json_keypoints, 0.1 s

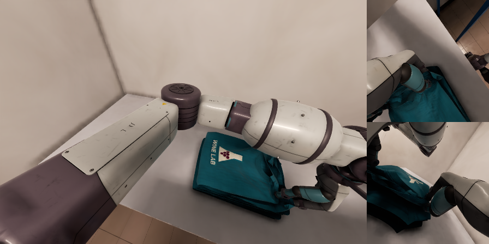R 610 -333 90, 8 56 -82, 13 81 57, 0, tips 21 43 153, 31 64 155, 4 57 153. L 409 -301 88, 10 65 -76, 12 75 66, 2, tips 20 -50 152, 28 -71 154, 7 -72 154. Base. Head 9 43. Camera 229 13 558, 72 11 -68, 15 -99 0
{"right": {"points": [600.1, -400.6, 188.8, 608.6, -341.4, 84.3, 611.2, -325.1, 95.6], "thumb": [21.2, 43.0, 152.9], "index": [30.7, 64.2, 155.5], "middle": [4.2, 57.2, 153.2]}, "left": {"points": [397.5, -379.0, 178.7, 410.7, -293.2, 95.1, 408.0, -309.3, 81.0], "thumb": [20.3, -49.8, 152.3], "index": [28.4, -71.3, 154.0], "middle": [6.6, -72.2, 153.7]}, "base": [0.0, 0.0, 0.000], "head": [0.149, 0.751]}

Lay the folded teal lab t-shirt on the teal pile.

{"right": {"points": [600.3, -400.9, 187.3, 608.8, -342.2, 82.6, 611.3, -325.9, 93.8], "thumb": [25.1, 77.2, 138.9], "index": [28.0, 38.2, 143.4], "middle": [6.8, 49.8, 148.3]}, "left": {"points": [398.4, -379.2, 178.0, 411.3, -293.8, 94.1, 408.9, -308.7, 81.0], "thumb": [25.3, -81.7, 137.3], "index": [28.8, -49.9, 145.0], "middle": [6.3, -63.7, 149.7]}, "base": [0.0, -0.1, 0.000], "head": [0.148, 0.751]}
